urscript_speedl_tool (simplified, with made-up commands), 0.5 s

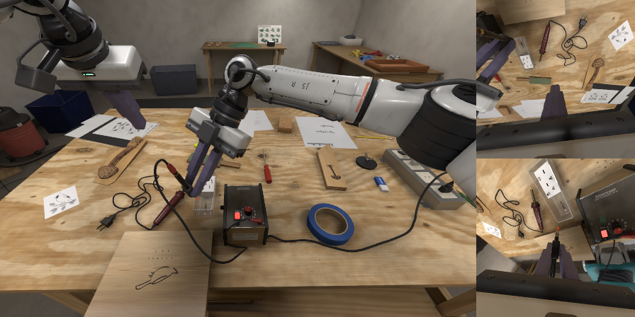R -104 324 296, -45 84 -30, 78 20 -59, 18. L -222 207 385, -1 90 43, -100 0 -2, 0. Base. Head 0 39. Camera 470, 0 63 78, 100 0 0

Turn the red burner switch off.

right: speedl(in_tool([0.234, 0.048, -0.144, 0.06, 0.84, -0.47]), a=5)
right: rq_move(255)
left: speedl(in_tool([0.172, -0.218, 0.062, 0.00, 0.00, 0.00]), a=5)
left: rq_move(255)
set_base([0.000, 0.000, 0.000])
set_head([0.00, 0.00])
